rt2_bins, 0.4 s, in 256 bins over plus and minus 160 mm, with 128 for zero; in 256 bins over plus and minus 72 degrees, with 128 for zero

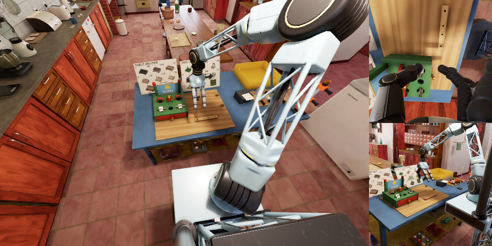R 665 27 245, 1 0 -100, -100 -6 -1, 37, tips 0 -31 175, 30 124 157, 0 29 178, -30 124 157. Base. Camera 11 193 860, 57 -8 -82, -14 -99 0

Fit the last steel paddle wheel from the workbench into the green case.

0 127 124 130 128 128 128 194 128 128 128 128 128 128 128 128 128 128 128 128 128 128 128
